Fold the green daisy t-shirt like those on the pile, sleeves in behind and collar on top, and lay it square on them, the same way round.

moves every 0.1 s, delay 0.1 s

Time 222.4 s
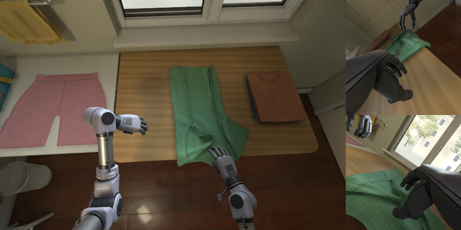C569 R548694270477585548476448582055t515512625i524582626m505582625r486582622l465582610e565633154 L456681298503600501400503494041t515481625i523425626m505425626r487424622l466424609e443652223

R505495504498497499500i500499500 L499499502500497500500t500501500i500499500m500499500l500499500
R511490508497493497500t500501500m500499500r500499500l500499500 L497498504500493500500t500500499i500500499m500500499r500501500l500501500
R519486514495489496500t500505500i500498500 L496497506500489500500t500502500i500498500m500499500r500499500l500499500
R523484517494486495500t500501500 L495496508500486500500t500501500i500499500r500500499
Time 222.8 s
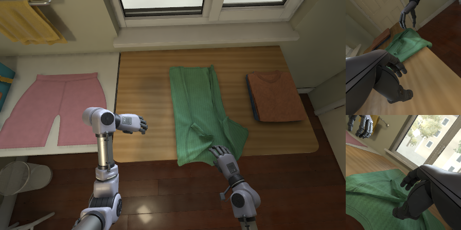C569 R550692272477586545472450582055t515512625i524581626m505582625r486582622l465582610e569634155 L455681299503600501401503490042t515482625i523425626m505424625r487424622l466424609e442652223

R525483520494485494500t500503500i500498500m500499500r500499500l500499500 L494496509500484499500t500502500i500498500m500498500r500498500l500498500
R525484520494484493500t500507499i500495500m500497500r500498500l500498500 L494496509501484499500
R524488519494485494500t500500499i500499500m500498500 L494496508501485500500t500502500i500498500m500498500l500498500
R524490518494485494500t500499500 L495496508500485500500r500499500
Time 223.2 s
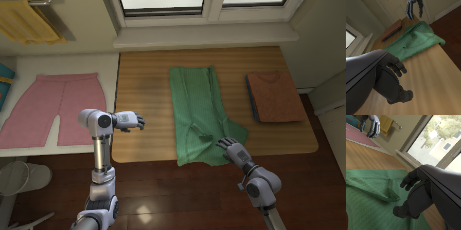C569 R560686279476592532451460577048t515516625i523579626m505580625r486580622l465581610e596632168 L453679302504600502405504468045t515483624i523423625m505423625r486422622l466422609e439652220

R524493519495484494500 L496497509500484499500t500502500r500498500l500498500
R523495518496484494500 L497497509500484499500i500499500m500499500
R522497518496484494500 L496498508500485499500t500502500i500498500m500498500r500498500
R522498518497484494500 L497498508501485499500i500499500r500499500l500499500
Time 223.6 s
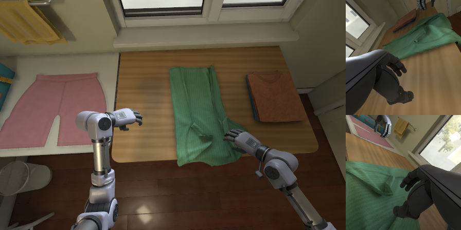C569 R570683286478596519431471566049t515515625i523579626m505579625r486579622l465580609e618624186 L451678306504600502415505448049t515485624i523421626m505421625r486421622l465420610e440652219

R522500519497484494500 L497498509500484499500i500499500r500499500l500499500
R522503518497484494500 L498498508499484499500t500501500i500499500m500499500r500499500l500498500
R521505518498484494500 L498499509499485499500t500501500i500498500m500499500r500498500
R520508518498483494500 L498499508498485498500m500499500
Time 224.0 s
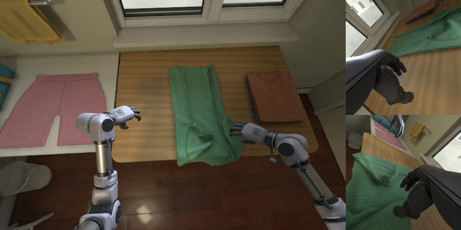C569 R580683293484598511415480549049t515515625i523579626m505579625r486579622l465580609e622623200 L450677309505600503429506430051t515487624i523420626m505420625r486420622l465419610e442653217

R520511517497484494500 L498499508497485497500t501502500m500499500l500499500
R520513518497484494500 L497498509497485497500i500499500m500499500r500499500
R520515518498483494500 L498499509496485497500i500499500m500498500r500499500l500499500
R520517518498483494500 L498499508496485497500t500501500i500499500r500499500l500499500
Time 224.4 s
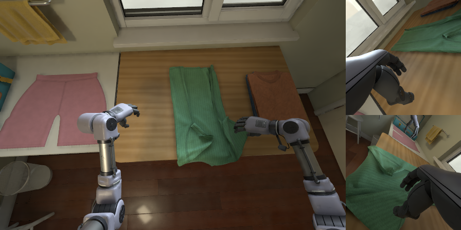C569 R589687301490599504405489528049t515515625i523579626m505579625r486579622l465580609e615631215 L449676313508600501446505416054t515488624i524418626m505419625r486418622l465418610e445653218

R519520517498484494500 L498499509496485496500t500501500i500498500r500499500l500499500
R518522516499484494500 L498500508496485496500t500502500m500499500r500499500l500499500
R514519513499486495500 L499500507496488497500m500499500r500499500l500499500
R510514509499490496500 L500500505497491498500r500499500
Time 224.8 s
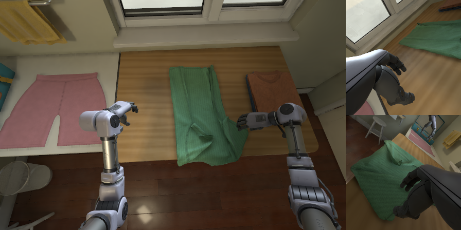C569 R596694307495600501400495507049t515515625i523579626m505579625r486579622l465580609e604636233 L449676316514599497464502407057t515489624i524417626m505417625r486417622l464417610e448652221

R506508504500495497500
hold
hold
hold
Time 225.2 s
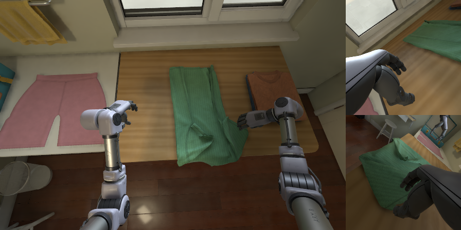C569 R600699310500600500400500494049t515515625i523579626m505579625r486579622l465580609e600636241 L449676317516599495474500403059t515490624i524416626m505416625r486416622l464416610e449652222

hold
hold
hold
L501500500
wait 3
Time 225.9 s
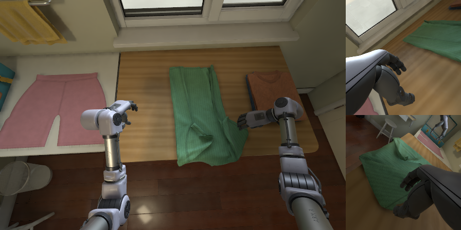C569 R600699310500600500400500495049t515515625i523579626m505579625r486579622l465580609e600636240 L449676317516599495474500403059t515490624i524416626m505416625r486416622l464416610e449652222

R501505499
R502510498
R502512497
R502512496
